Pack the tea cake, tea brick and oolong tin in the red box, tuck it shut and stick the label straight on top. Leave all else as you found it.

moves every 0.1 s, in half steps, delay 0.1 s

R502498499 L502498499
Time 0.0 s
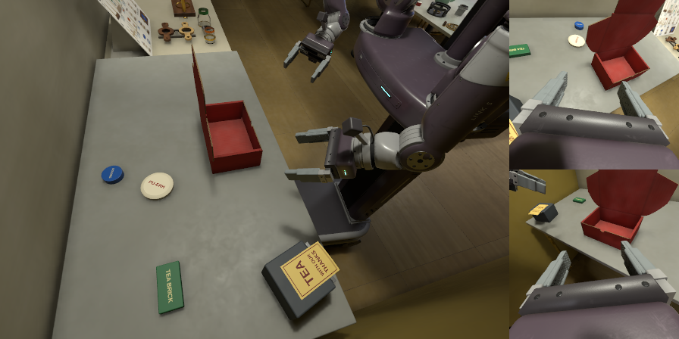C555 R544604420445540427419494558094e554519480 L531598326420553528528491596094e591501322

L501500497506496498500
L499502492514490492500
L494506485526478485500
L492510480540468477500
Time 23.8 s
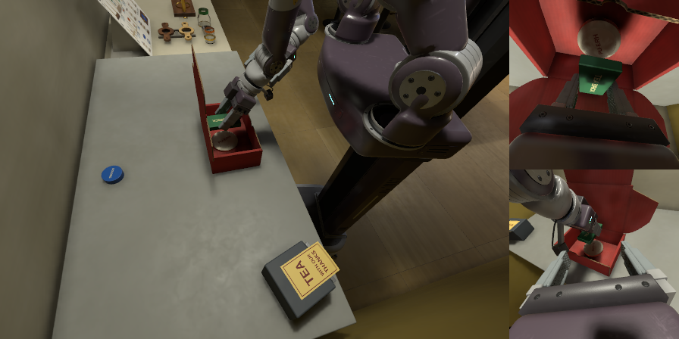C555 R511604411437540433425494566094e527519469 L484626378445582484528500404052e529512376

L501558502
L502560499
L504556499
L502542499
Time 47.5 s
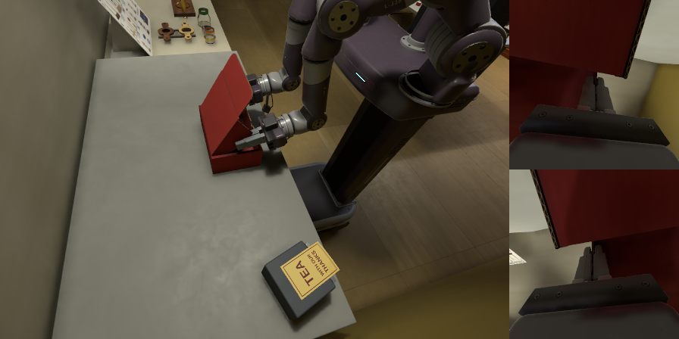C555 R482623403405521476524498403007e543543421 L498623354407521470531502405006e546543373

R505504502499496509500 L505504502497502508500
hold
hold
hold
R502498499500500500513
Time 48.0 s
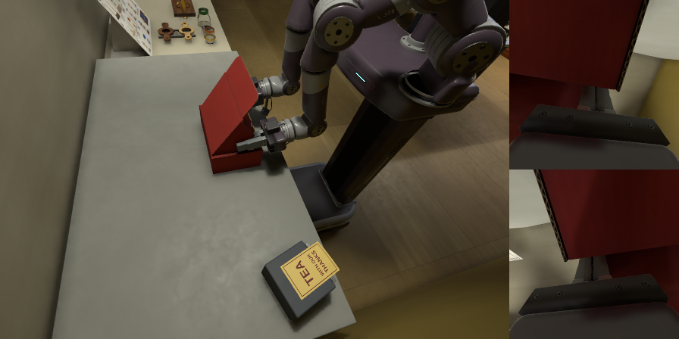C555 R483624403405518474526499403007e543546422 L498624354406517470530502405006e546546373

hold
hold
hold
R510498503
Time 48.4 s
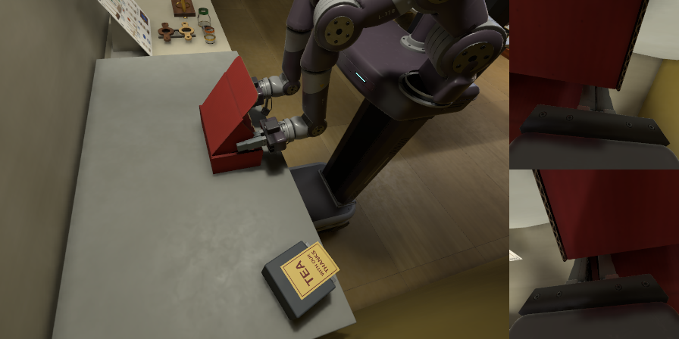C555 R483624403405518474526499403020e543546421 L498624354406517470530502405006e546546373

R525494507
R539490510500494500503e505490496
R550488512503484497500
R552490516503474492505
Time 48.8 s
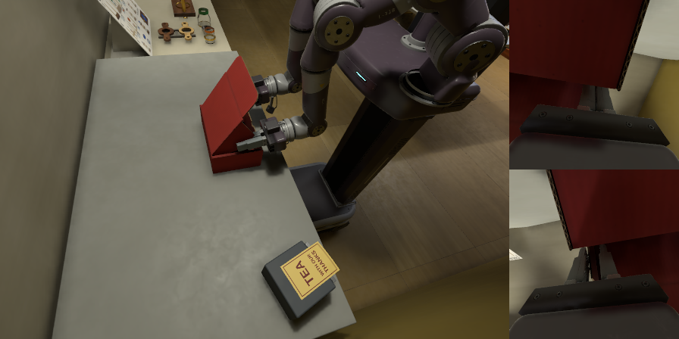C555 R490622405407519469531499405023e544543422 L498624354406518471530502405006e546546373

R546490518504466490500
R526478533505470491500
R497458557502482495500
R470446564502484495500
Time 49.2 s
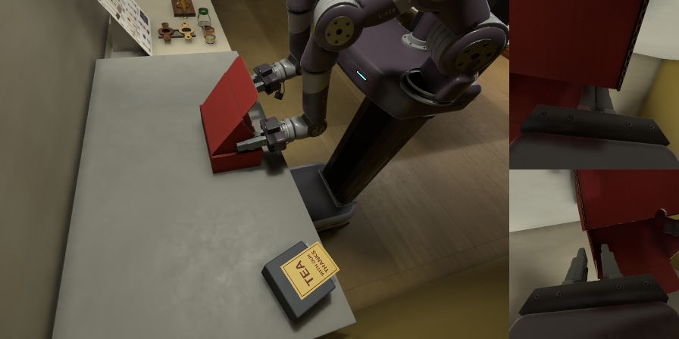C555 R495617413416526453549500413028e538534437 L498624354406517471530502405006e546546372

R453438554505476491500
R443434536509464486516
R438432516512454482500
R435432500517448483540
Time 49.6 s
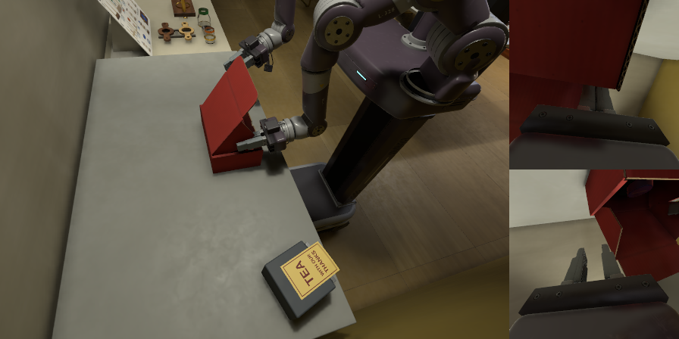C555 R484604421433537436569498427044e534515458 L498624354406518471530502405006e546546372

R436434487521446483530
R443440471524446484518
R451442453524446486500
R465450434525448488500
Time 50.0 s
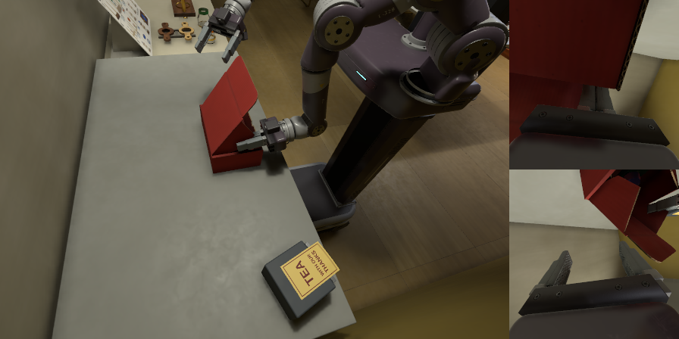C555 R472591414468555423592498460088e530503458 L498624355406518471530502405006e546546373

R481460419527450491500
R500470408526452494500
R520478404523456497500
R534486402521460498500
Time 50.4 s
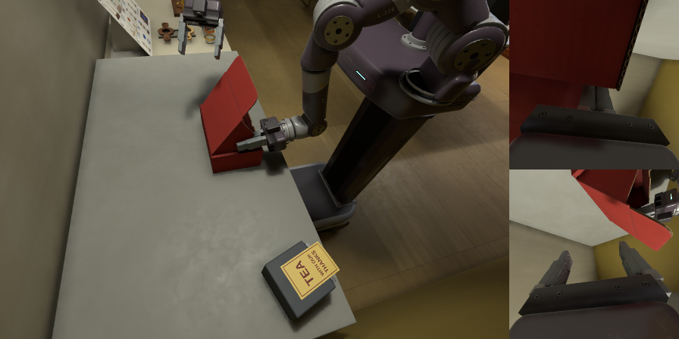C555 R470585395498570429600497495088e525501446 L498624355406518471530501405006e546546373

R542492406520462501500
R548498410516466502500
R554500414514470503500
R550502431512476502500
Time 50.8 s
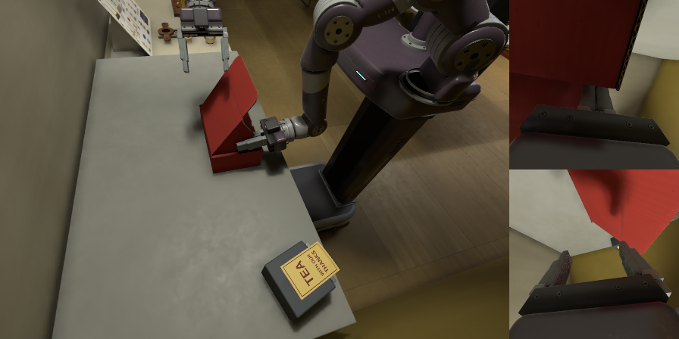C555 R480584375514580441598497520088e526502432 L498624354406518471530501405006e546546373

R538502450507484501500
R524502473503492501500
R509498490500496500500
hold
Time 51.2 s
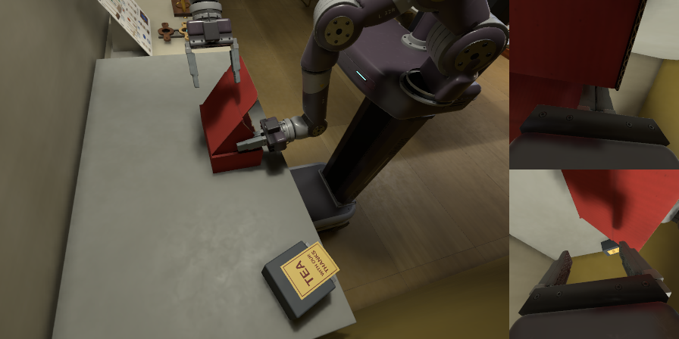C555 R485585368519582446596497528088e527503427 L498624354406518471530502405006e546546373

R501498502
hold
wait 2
R501500502 L502498499500500500500
hold
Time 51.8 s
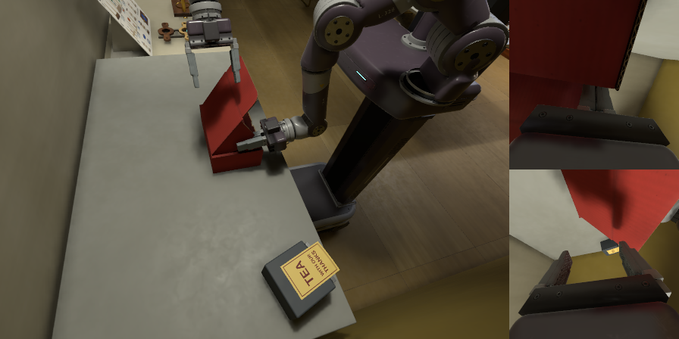C555 R485585368519582445596497528088e527503427 L498624354406518471530502405006e546546372

R501498502
hold
hold
R517504504
R531510507
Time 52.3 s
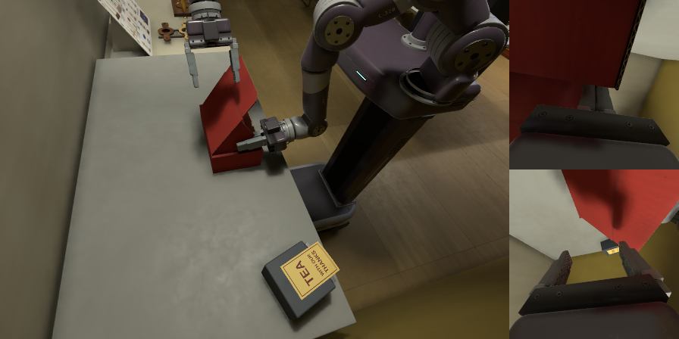C555 R486585368519582445596497528088e528503427 L498624354406518471530502404006e546546372

R540518510
R543528511
R537536511
R532542511502500499500
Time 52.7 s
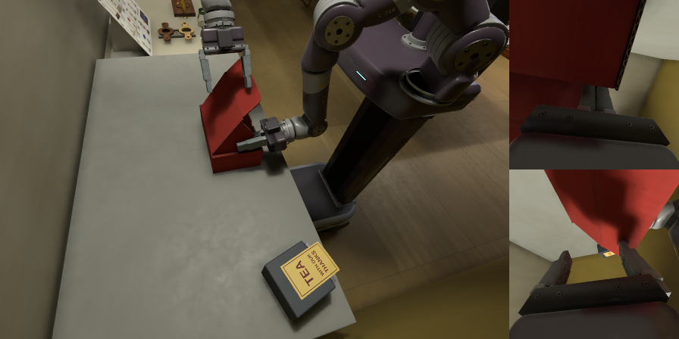C555 R494591370519581445596497528088e531501428 L499624354406517471530502405006e546546372

R523550508
R513552506501500497496
R505548502502500495500
R503540501503500497490
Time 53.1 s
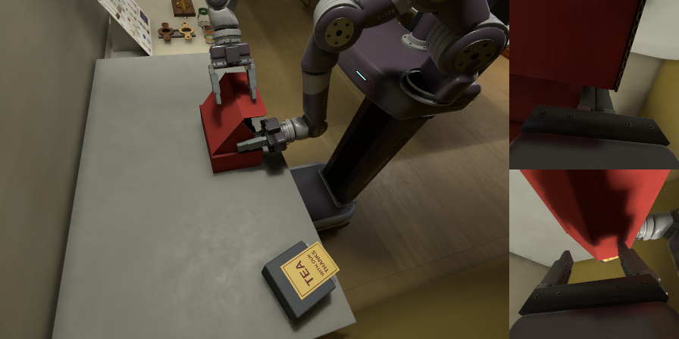C555 R497601371521581446596494527083e528506426 L499624354406517471530502404006e546546372

R503532501499500507500
R500522500495500519489
R497514497491500527500
R495510498491500532486 L503498501
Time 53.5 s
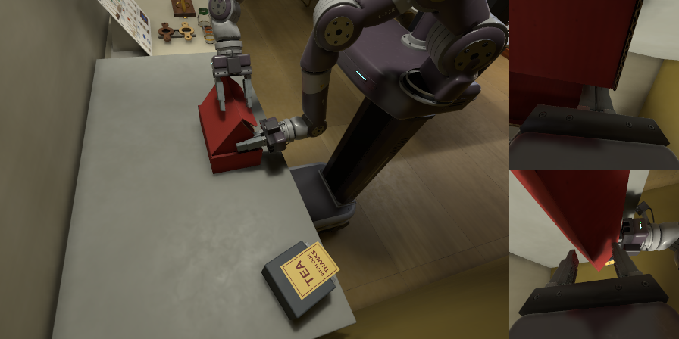C555 R496606371512581443596504527062e529507426 L498624354406518471530502405006e546546372

R493508499491500532500
R493504499493500531490
R492504497493500531489
R495504498492500529490
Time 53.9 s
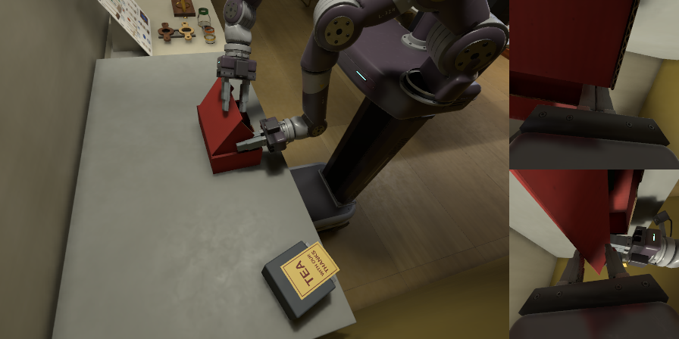C555 R495607370494578438592528526038e535507428 L498624354406517471530502405006e546546372

R493502499493500525488
R498502501496500517500
hold
R500500500
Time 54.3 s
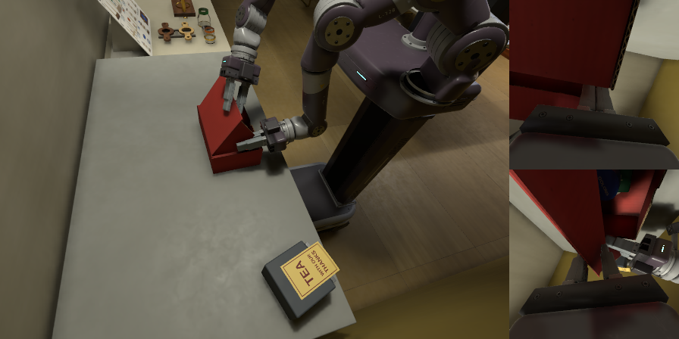C555 R494607370484575436588541525027e539509429 L498624354406517471530502405006e546546372

R500500500500500500500
hold
hold
L502500499500500500514
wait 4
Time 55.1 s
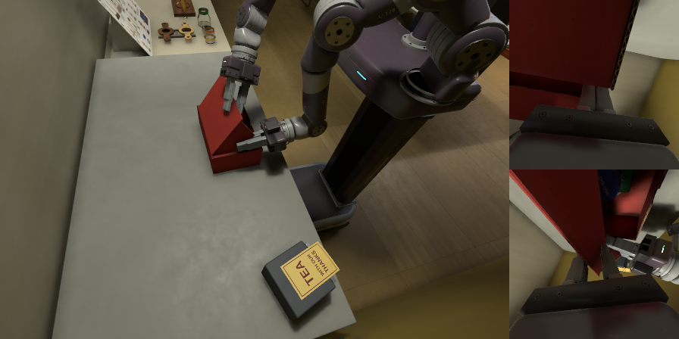C555 R494607370484575435588541525027e539509429 L498624354406517471530502405006e546546372

hold
L503496503
L516494507
L532492511500502500500
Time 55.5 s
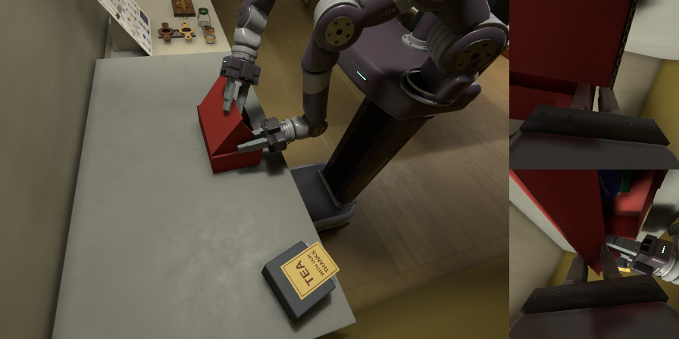C555 R494607370484575436588541525027e539509429 L500624355406518471530502405020e547546373

R503504501498500505500 L545490514500512496500
R507508501497500510500 L551490514500522494507
R514516503496500517500 L549488510500530489500
R519522503493500525500 L546484501502534488500
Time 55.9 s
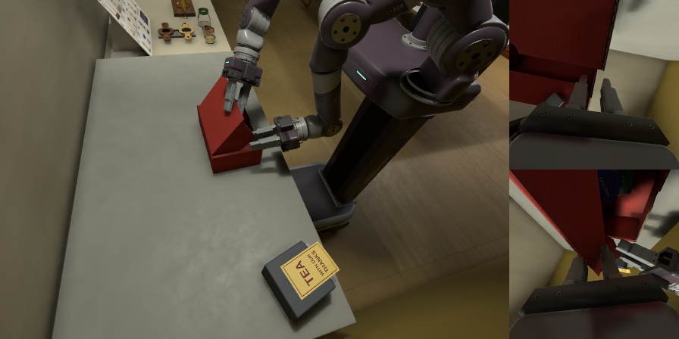C555 R495609371478572434585548524027e542512430 L510622357404523484516500401027e549543367

R521526504490500530500e538542513 L537468468504522494503
R523530504491500532500e530540505 L530458434506508498500
R521530504491500532500e522542500 L528462420517496500500
R519532505491500532500e514546499 L531472416528486500500e528480431
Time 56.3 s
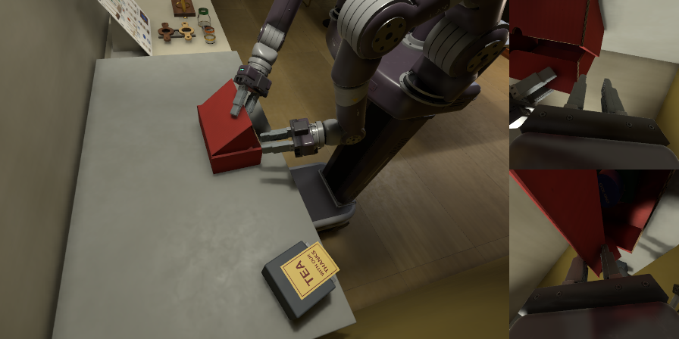C555 R499615372463560429571567520027e549520432 L517615346404527494508506401030e555534342

R517530504491500527500e503542490 L534482419536480498500e552472410
R512524504493500520504e492530486 L539490424542478498504e562476413
R512518504499500503500e487512488 L545498428545476499500e563486425
R510512503505498485512 L548502431544474502500
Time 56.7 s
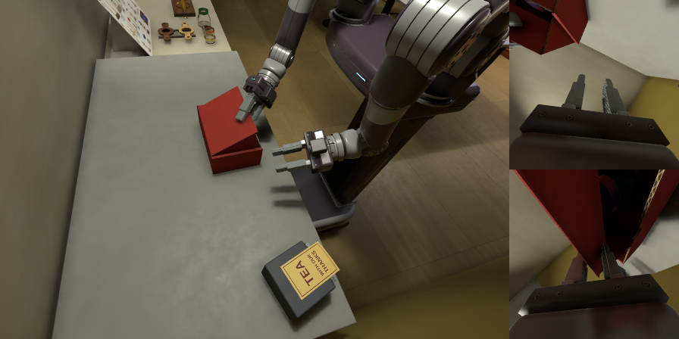C555 R502620373455552427562577517033e548526430 L525613329406531487525535410034e567529324

R507506501507498474500 L553504433544474502500
R507502501509500468503 L555506437544474502500
R507500501510500466500 L555508439542472503500
R507500501510498466500 L555512439542472503500
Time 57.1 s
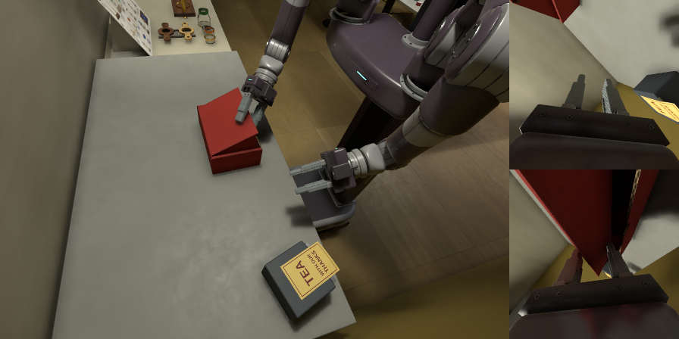C555 R504621373469565431576561522046e545521429 L537614314409535479540562432034e583528311

R510502504510498466500 L557514443542472503500
R516506507512500465507 L558514445542472503500
R523516508512500465500 L558514445541470505500
R525524509510500466516 L556514445539470506500
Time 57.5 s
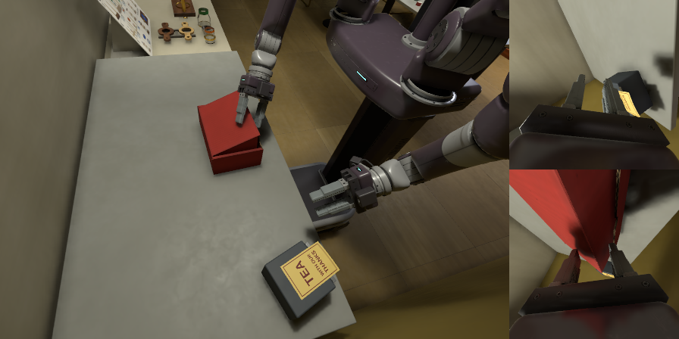C555 R507623374487576436589538527054e538516427 L550618302413540472548580465034e598528303

R521530509509500468500 L552516447539470506500
R513532506509500473508 L550514448540470508500
R508528503506500478500 L543512451538470509500
R503520503505500485500 L538512455535472507500
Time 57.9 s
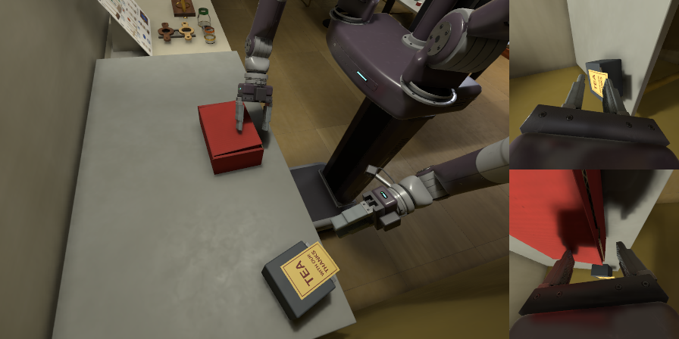C555 R510629375503580441594518528079e531519423 L560621290417544466547588501034e609528299

R501510504503500492500 L527508465526478505500
R501500502 L519504477519484503500
R501486502 L509500490
R500470504
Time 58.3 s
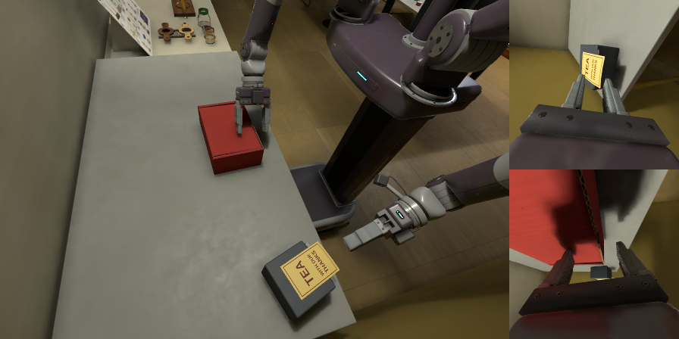C555 R510630375505581442595514528078e529519423 L565623284420547463542588520034e612528298

R488456509499500498500
R475454519500500496480
R451464535501500493500
R429476550501500493460 L501498502
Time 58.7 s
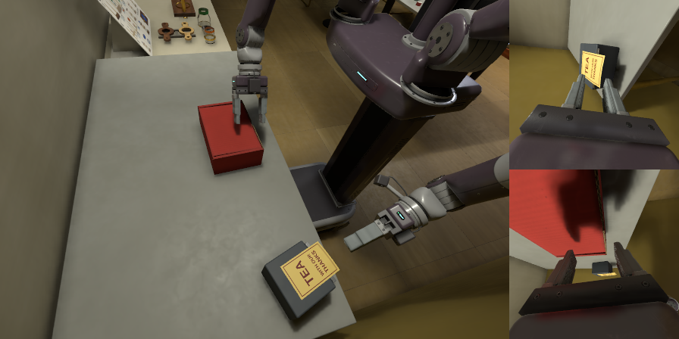C555 R504621379508581442595511528058e527513427 L565623284420547463543588520034e612528298

R418484559503500490461
R416484559503500490469
R420484558503500490500
R427486555503500492500
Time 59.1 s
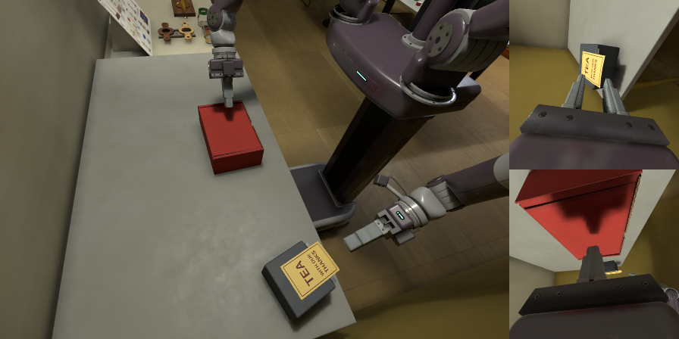C555 R486617391514582444596503529000e517515436 L565623284420547463543588519034e612528298

R445490541502500495500
R464492528501500497500
R484494513
R497498503500500500500
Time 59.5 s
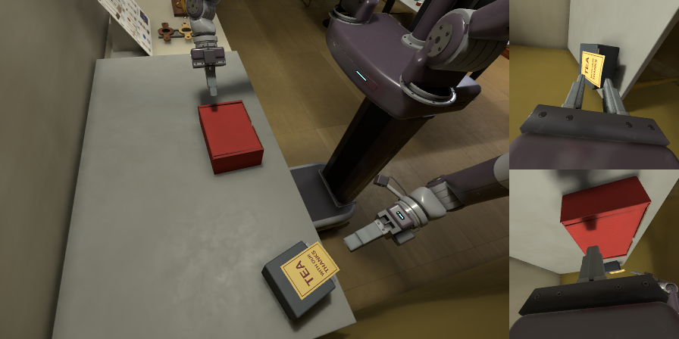C555 R477616398516582445596500529000e513518440 L565623284420547463543588519034e612528298

hold
R501498502
hold
hold
L499498503
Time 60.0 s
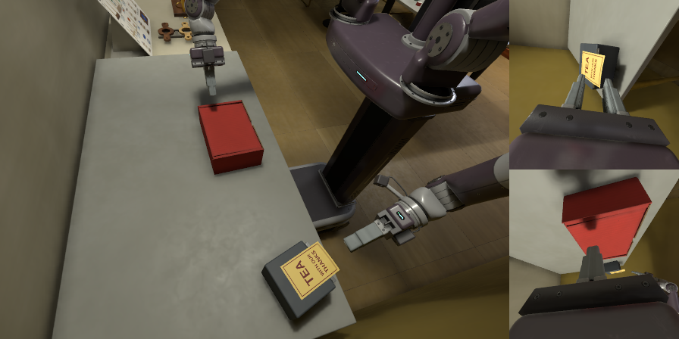C555 R477616398516582445596500529000e513519440 L565623284420547463543588519034e612528298

hold
L499498503
hold
hold
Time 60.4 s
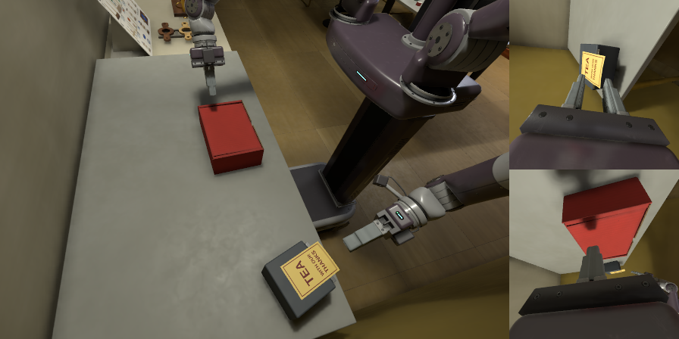C555 R477616398516582445596500529000e513519440 L564623284420547463543588519034e612528298

hold
L498502501499498503500
L494508500497494508500
L487516499493490514500
L481524495489486520500
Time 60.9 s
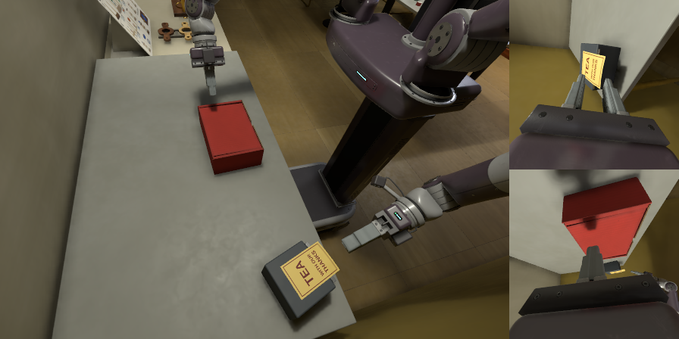C555 R477616398516582445596500529000e513519440 L563624284419543460539590519034e610533297

L477526492487484522500
L477524492489484520500
L477518490492490512500
R501498504 L476512488496496506500
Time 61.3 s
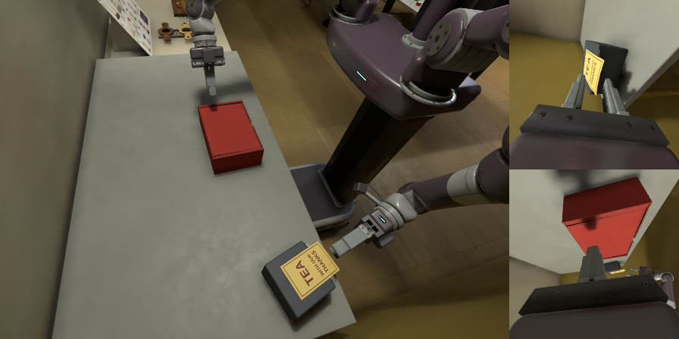C555 R477616397516582445596500529000e513518440 L558630281419528449523596515034e603548297

L478506487499498503500
L480502489
L489500494
hold
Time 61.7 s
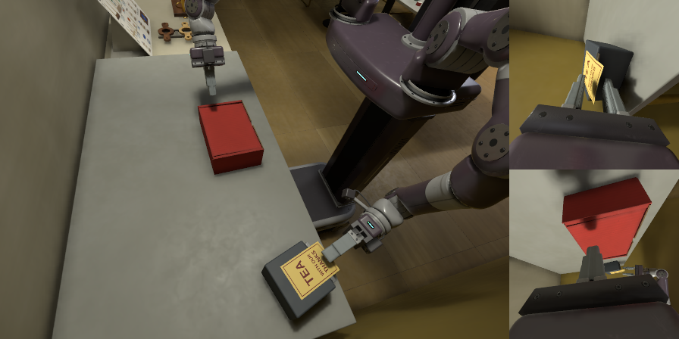C555 R477616398516582445596500529000e513518440 L553632278419526448522597514034e598550298

L501498502
L501498502500500500466
hold
hold
